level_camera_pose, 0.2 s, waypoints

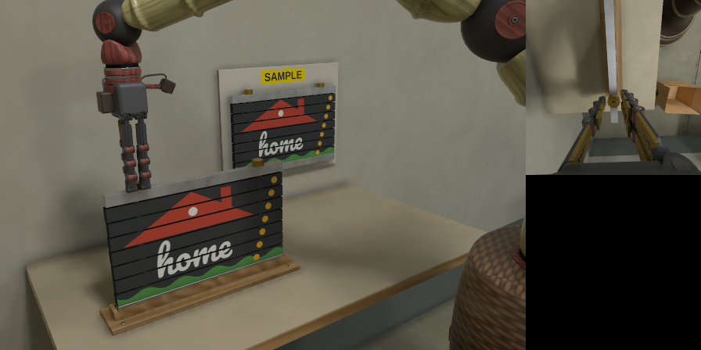R -250 250 843, 0 100 0, 55 0 -84, 32. Base. Camera 538, -1 29 96, 100 2 0
R438562461500600500555500416032 B500500500

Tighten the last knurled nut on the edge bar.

R438562460500600500589500454032
